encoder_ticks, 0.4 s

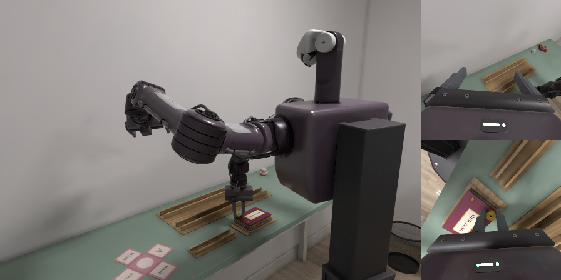R joints 95 -19 -115 83 -64 8 -141, 340 154 48, 0 0 -100, 45 90 0, 22. L joints 70 132 -54 120 -38 37 -82, 400 471 420, 78 -29 -56, -30 -95 8, 110. Torso joints 790. Base. Camera -638 647 648, 90 -35 -25, -37 -93 -3
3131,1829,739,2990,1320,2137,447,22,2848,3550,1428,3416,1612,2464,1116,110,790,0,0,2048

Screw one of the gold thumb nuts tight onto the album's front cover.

3080,1848,782,2972,1265,2089,736,18,2848,3550,1428,3416,1612,2464,1116,110,790,0,0,2048
